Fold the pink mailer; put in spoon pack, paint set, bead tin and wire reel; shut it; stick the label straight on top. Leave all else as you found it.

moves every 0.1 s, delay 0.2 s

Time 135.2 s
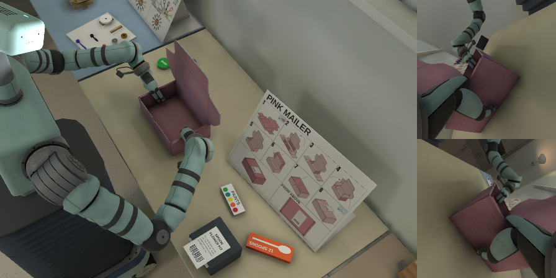C556 R489796449513595529453480586005t510526603i517542604m504544605e466764351 L457796497532595496448521583005t512468603i518451605m504450605e360766516

R497500499501499500500
hold
Lt501490496i500507497m500504498
Rt502509498i499496498m500496498 Lt500492497i500505498
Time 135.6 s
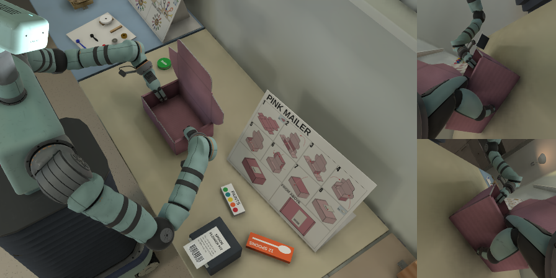C556 R489796449513595530452480585005t510526603i518542604m504544605e467764351 L457795497533594497448521583005t512468603i518451605m504450605e361766516

Rt502510498i499495498
Rt502512497i499494497m500495498
Rt503514496i500493497 Lm500503498
Rt503515495m500494497
R500499500500500500500 L500499500500500500500
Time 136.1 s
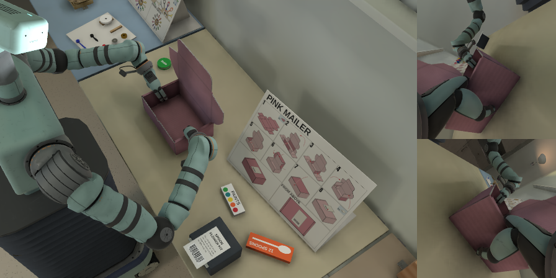C556 R489796449513595530452480585005t510526604i517542604m504544605e467764352 L457795498532595496448521583006t512469603i518451605m504450605e361766516

hold
R499499499
L499498499
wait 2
Rt502509498i499495498m500496498 L499501499t501490496i499507497m500504498
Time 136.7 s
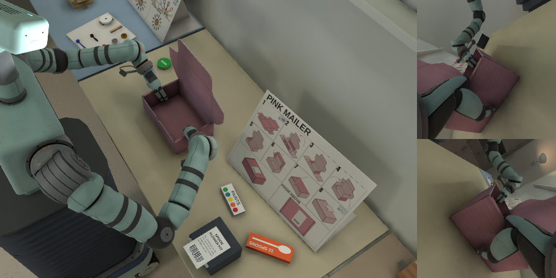C556 R489796449513595529452480586005t510526603i518542604m504544605e467764351 L457795498532595496448521583006t512468603i518451605m504450605e361766516

R499498500t500502500i500499500m500499500 L500503499t502483493i499511496m500506498
Rt500499500i500501500m500501500 L500504498t502481492i499512495m500507498
R500498500t500499500i500502500m500502500 L500505498t503478490i499514494m500508497
R500497500t500499500i500502500m500502500 Lt504475488i499515493m500508496
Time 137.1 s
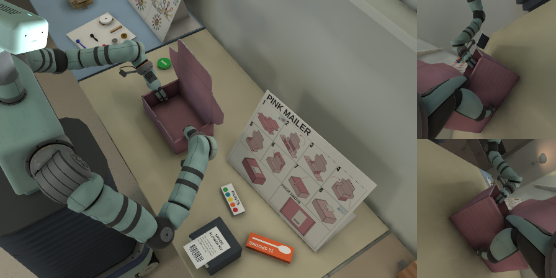C556 R489796449513595529452480586007t510524604i518543604m503544605e467764352 L457796498532595496448521582005t511468603i517452604m504451605e362766516

R500495499t500498500i500503500m500503500 Lt504474486i499516492m500509496
R500486499499501501500t501494500i501510501m500509500
R499475499496503502500t502489500i500517501m500515500 L500505499m501508496
R498465499493506505500t502491500i500516501m500515500
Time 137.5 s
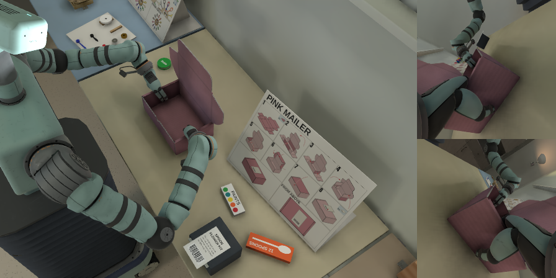C556 R489793449513595529453480586014t510521604i518547604m503548605e468763351 L457796497532595496447521582004t511468603i517452604m503451605e362766516

R497459499491509508500t502496500
R497461501492511508500t501501500
R498467504495513508500
R499472506499514509500
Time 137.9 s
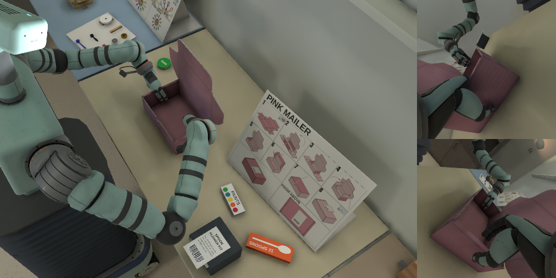C556 R488777448506598516466487593036t512514604i518562605m503563605e477752352 L457796497532595496447521582004t511468603i517452604m504451605e362766516

R500474508501515508500e505494505
R500475508502516508500
R499476508502516508500
R499476509502516508500
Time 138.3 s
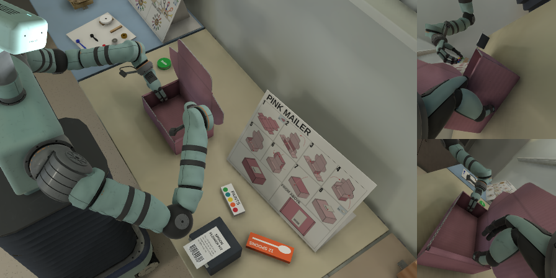C556 R487765452497599515490484598035t512515604i518563605m503563605e481748354 L457796497532595496447521582004t511468603i518452604m504451605e362766516

R500477509503516508500
R500477508503516507500
R500476508502516507500
R499476508502516508500
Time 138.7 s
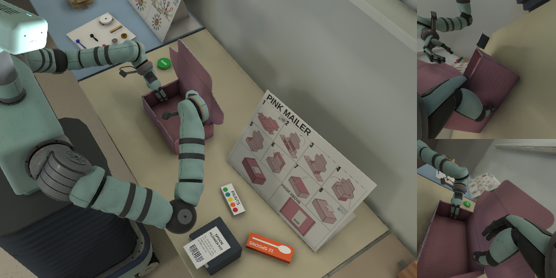C556 R487755456490597520517481597035t512515604i518563605m503563605e483744356 L457796497532595496447521582004t511468603i518452604m504451605e362766516

R499477508502516508500
R499477509502515508500
R499476509502515508500
R499476508502516508500e506489513
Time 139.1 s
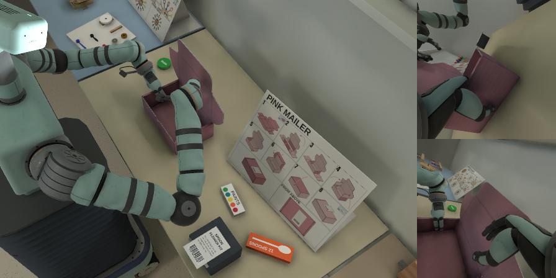C556 R486745460484595526542483589035t512515604i518563605m503563605e486739360 L457796497532595496447521582004t511468603i518452604m504451605e362766516

R499476508502516507500e505488514
R499476508502516507500e506485514
R500476508502516508500
R500477508502516508500
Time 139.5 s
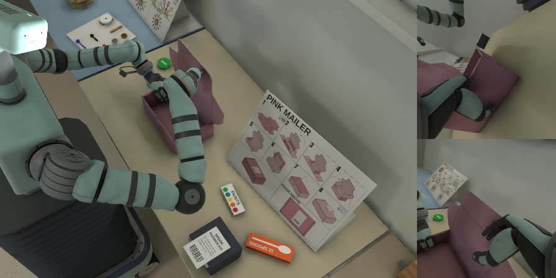C556 R486733464480592534566487574035t512515604i518563605m503563605e489732366 L457796497532595496447521582004t511468603i518452604m504451605e362766516

R500477508502515507500
R503479513502513506500
R509482519501510505500t500503500i500497500m500497500
R515488524501506503500t500505500i500495500m500495500
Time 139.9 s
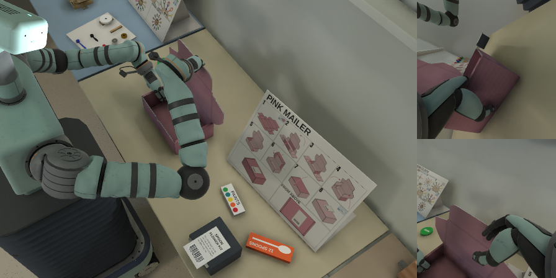C556 R486725469479589540581493559035t512515604i518563605m503563605e491724373 L457796497532595496447521582004t511468603i518452604m504451605e362766516

R518494526i500495500
R513504518t500504500i500495500m500495500
R505513507t500504500m500496500
R501517501500500500500t500499500i500499500m500499500
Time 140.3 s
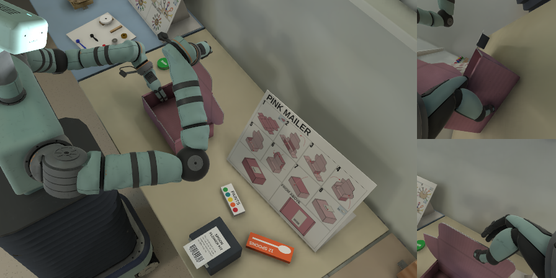C556 R493723479478588542584495554025t512520604i518558605m503558605e491721382 L457796498532595496447521582004t511468603i518452604m504451605e362766516

R501516499t501507498i499494498m500498499
R500509499t500501500i500499500m500499500
Rt500504500i500497500m500498500
Rt501508498i500494499m500497499
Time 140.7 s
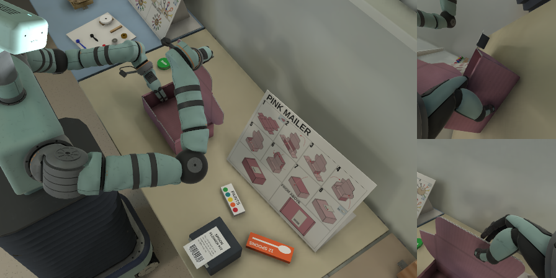C556 R493729479478588542584495554017t513524603i517553605m503556605e490726382 L457796497532595496447521582004t511468603i518452604m504451605e362766516

R500499499t500499501i500499500m500498500
Rt500502501i500496500m500496500
Ri500498501
Rt500503500m500496500
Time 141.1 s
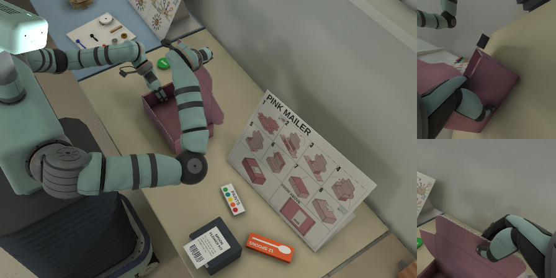C556 R493730479478588542584495554013t513526604i518551605m503553605e490726381 L457796497532595496447521582004t511468603i518452604m504451605e362766516

Rt500505500i500495500m500496500
Rt500505500i500495500m500496500
Ri500495500m500496500
Rt500505500i500495500m500496500
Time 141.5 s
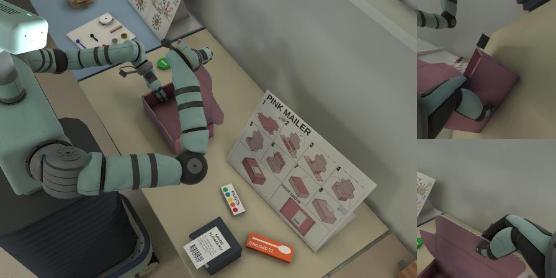C556 R493730479478588542584495554004t513530605i518546606m503548605e490726381 L457796497532595496447521582004t511468603i518452604m504451605e362766516

Rt500501500i500499500m500495501 Lt505475487
Rt500503499i500497499m500500499
Rt501514495i499489496m500497498
Rt503526487i498482491m500494495
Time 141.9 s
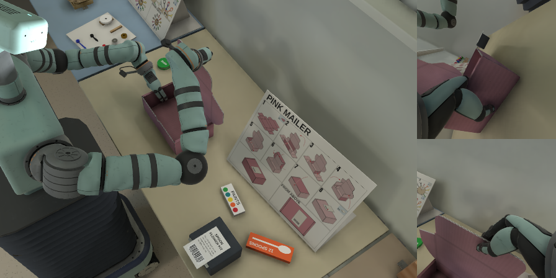C556 R493729479478588542584495554001t513531605i518544606m503544606e490726381 L457796497532595496447521582004t511468603i518452604m504451605e362766516

Rt504531483i497478488m501491495
hold
Ri497478488
hold
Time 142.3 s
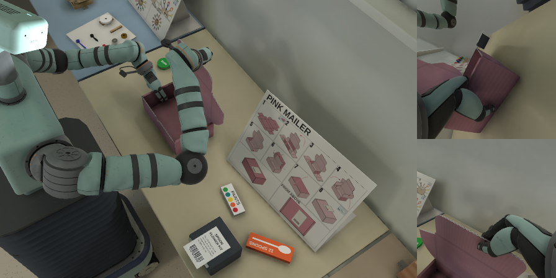C556 R493730479478588542584495554000t513534604i518543606m504544604e490726381 L457796498532595496447521582004t511468603i518452604m504451605e362766516

hold
hold
hold
R500499498
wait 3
R497499496504500493500
R493500493508500487500
R491500492510500486500e495522488
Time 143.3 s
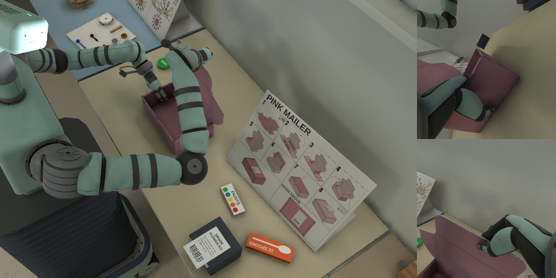C556 R493730479480588543584493554000t514534604i518543606m505544604e490727380 L457796498532595496447521582004t511468603i518452604m504451605e362766516

R491501493510500485500
R491501493510500485500
R491502493510500485500
R490503493509500485500
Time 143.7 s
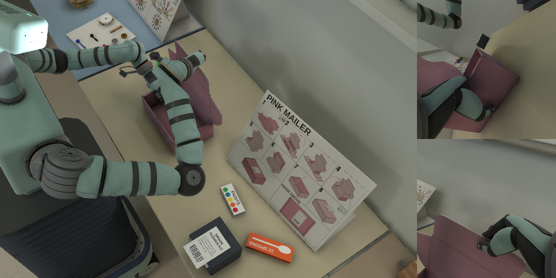C556 R490730477499583555579467551000t514534604i518544606m505544604e487736375 L458796497532595496447521582004t511468603i518452604m504451605e362766516

R490505493509500485500i497476487
R490507493510499485500
R491508494510500484500
R492511494509500484500
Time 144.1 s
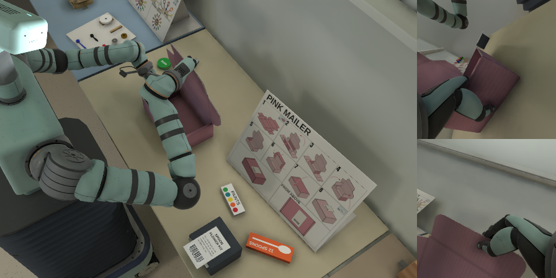C556 R486731474517572567569443544000t515535604i518545606m505544604e483746369 L458796497532595496448521582004t511468603i518452604m504451605e362766516

R492514494509500485500t501527485i497475486m499492496e487520483
R493517495510500485500e485520483
R494520495510500485500e482521484
R495522496509500485500t500524487i497473485e481521486
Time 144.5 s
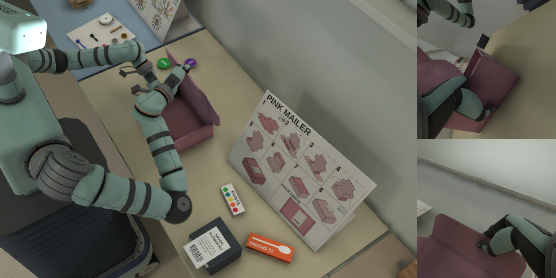C556 R482733471532555577553422534000t516536603i518546606m505545605e477754362 L457796497532595496447522582004t511468603i518452604m504451605e362766516

R497522497509500485500e481520488
R499522498509500486500e482518491
R500522499509500486500e484515494
R502522500509500485500t502527486i497476487e487512498
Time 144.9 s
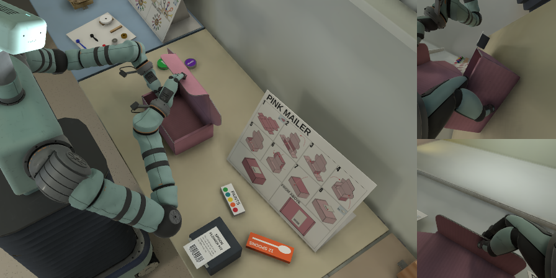C556 R479741470544531584530407519000t514535604i518544606m504546605e469763357 L458796497532595496447522582004t511468603i518452604m504451605e362766516

R503521501508500486500t501522490i498482491m500492496
R503511501504500492500t501508497i499494498m500496499
R503500501t501500500i500501500m500499500
R504493501t501499500i500501500m501500500
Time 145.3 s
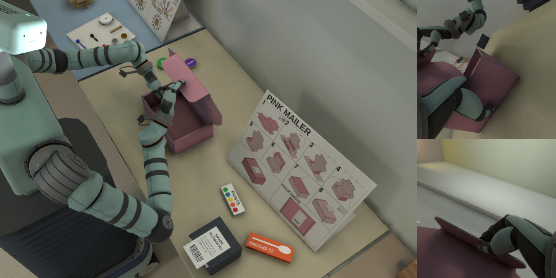C556 R479747470548512587511401507000t513534604i518544606m503548606e466767357 L458796497532595496447521582004t511468603i518452604m504451605e362766516

R504490501499500502500t501498499i500501499m500501499
R503483501497500505500t500498499i500502499m500502499
R500476500495500508500t500495500i500508500m500505500
R493475495494500510500t499489501i500514499m500511500
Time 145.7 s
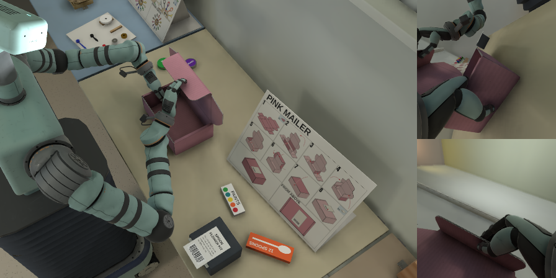C556 R481744471548514587513401508003t514532604i518547606m504548605e467766357 L458796497532595496447521582004t511468603i518452604m504451605e362766516

R487479491492500512500t499485501i500518498m500514500e506493498
R487490489489499511500i499510499m500510500e510489495
R491501489486497509500t500493500i500504500
R497508491484496507500t500497500
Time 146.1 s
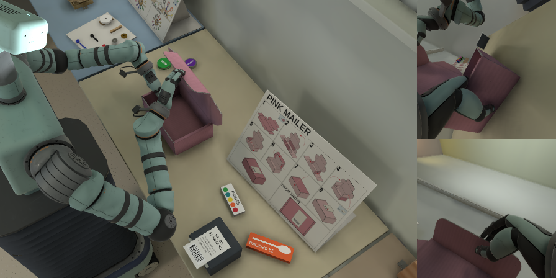C556 R477735468544531584528406519027t513521605i518562605m504560605e470762356 L458796497532595496448521582004t511468603i518452604m504451605e362766516

R502511493483496506500
R504513494482495506500i500499500
R504513494482495506500
R504513494483495506500
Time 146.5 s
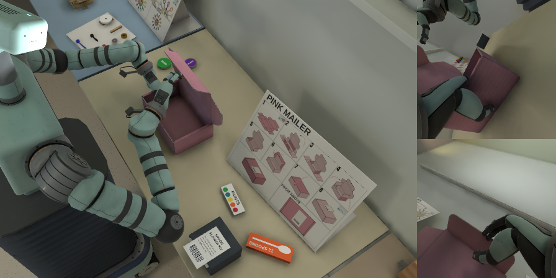C556 R476741464534558574536419547034t513516605i518563605m504562605e477753352 L458796497532595496447521582004t511468603i518452604m504451605e362766516

R504513494482495506500e518466496
R505513494482496505500e517465498
R505513495483496505500
R504513495482495506500
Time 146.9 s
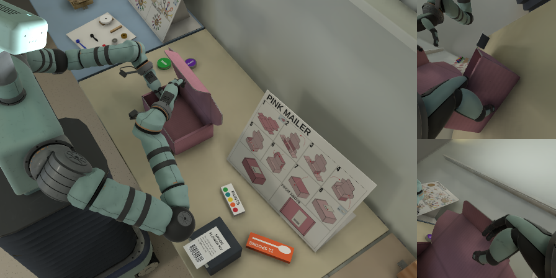C556 R478747461525576560537435566034t513516605i518563605m504563605e484739350 L458796497532595496447521582004t511468603i518452604m504451605e362766516

R504513495482495506500
R504513495482495506500
R504514495482495506500
R504514495482495506500
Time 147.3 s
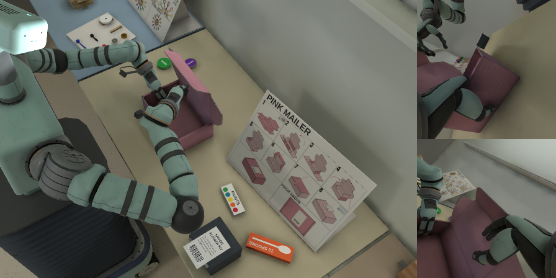C556 R479754458514591539536458583034t513516605i518563605m504563605e489726351 L458796497532595496447521582004t511468603i518452604m504451605e362766516

R504514495483496505500
R504514495483496505500
R503513496483495505500
R502507498490497503500
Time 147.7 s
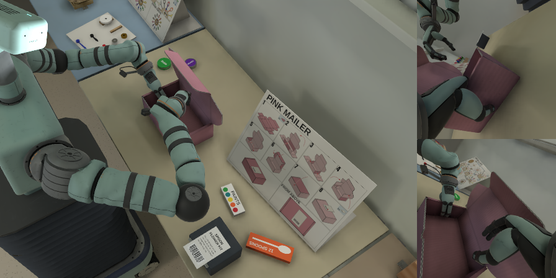C556 R481761455505599514532485593034t513516605i518563605m504563605e492718356 L458796497532595496447521582004t511468603i518452604m504451605e362766516

hold
R499499499499500501500
Lt506475487m499508497
R500499500500500500500
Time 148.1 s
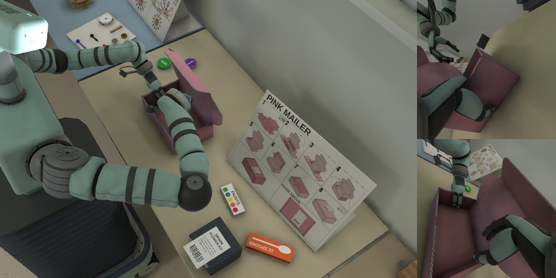C556 R482764454501600502529498596034t513516605i518563605m504563605e492716359 L458796497532595496447521582004t511468603i518452604m504451605e362766516

R500499500
Re498516500 Lm501507497
Re495532500
Re492539501
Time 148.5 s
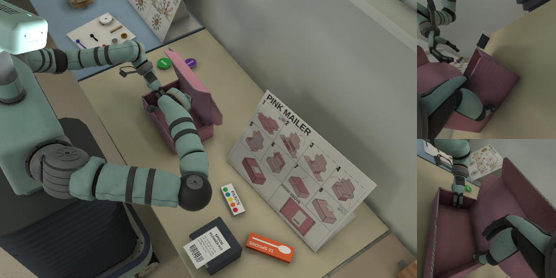C556 R481764454500600502529498596034t513516605i518563605m504563605e492719359 L458796497532595496448521582004t511468603i518452604m502451605e362766516

Re489540503
Re486541506
Re487533506
hold
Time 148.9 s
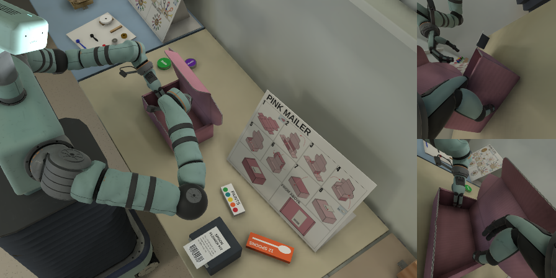C556 R481764454500600502529498596034t513516605i518563605m504563605e487736360 L458796497532595496448521582004t512468603i518452604m503451605e362766516

hold
hold
R508503481500502500500 L500504499t503483493i499511495m500505498
R517507462500503500500 L500502499t501496499i500503499m500501500
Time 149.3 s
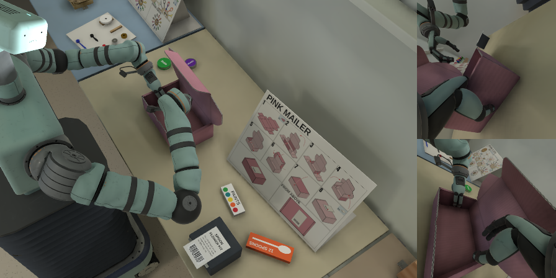C556 R481764454500600502529498596034t513516605i518563605m504563605e486740360 L458796497532595496448521582004t512468603i518452604m503451605e362766516

R519509456500502500500e490500454 L500501499t500501500i500499500m500499500
R520509456500502500500t500497500i500503500m500503500e487498456 L500499499t500501500i500499500m500498500
R521509457500502500500t500492500i500508500m500508500e486494458 L499498500t500501500i500498500m500498500
R521507459500502499500t500486500i500513500m500513500e485490461 L499495500t500502500i500498500m500497500
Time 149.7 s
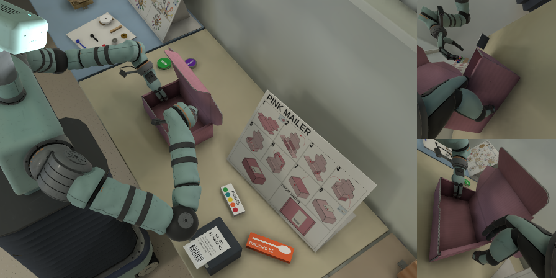C556 R489767439500600502532498595034t513516605i518563605m504563605e482739341 L458796497532595496448521583007t511470603i517451604m503450605e362766516

R523507460499502500500t500487500i500512500m500512500e485489465 L499486499500498501500t500508500i500492500m500493500
R524507460 L498475499500496504500t501516501i500484501m500488500
R526507460 L497468498500493508500i500486501m500488500
R527507461500501499500 L497465498500489511500i500492501
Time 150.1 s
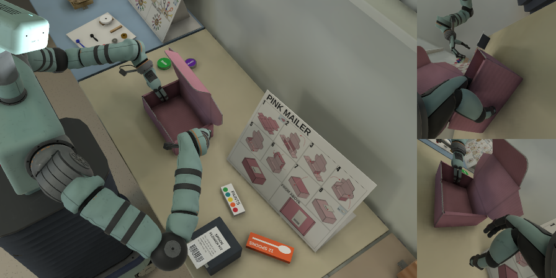C556 R499771420500600502535498594059t512504605i518575605m504575605e475734324 L458791497531595497446520581016t511474603i517446605m503445605e362763519

R528506462m500501500 L494468502499487511500i500498500
R528506462 L489473508498486509500
R527506463500500500500e490498489 L483480515498484508500
R527506463 L479487520498483507500e482489511
